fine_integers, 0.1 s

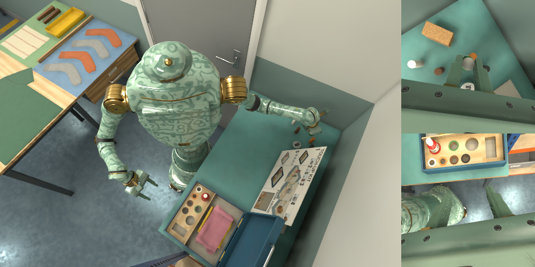R 364 -166 219, 26 46 -85, 88 -48 0, 60. L 68 714 149, -7 49 -87, 99 15 0, 20. Base. Camera 598 119 1288, -44 -3 -90, 6 100 -6
36397,-16625,21869,-23914,-14159,-6855,6021,6849,71394,14854,-17673,-20563,-4698,1988,0,0,0

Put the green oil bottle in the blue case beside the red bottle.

36406,-16643,21862,-23904,-14153,-6860,6021,8287,66363,14410,-18494,-20057,-4809,1718,8,-6,-1
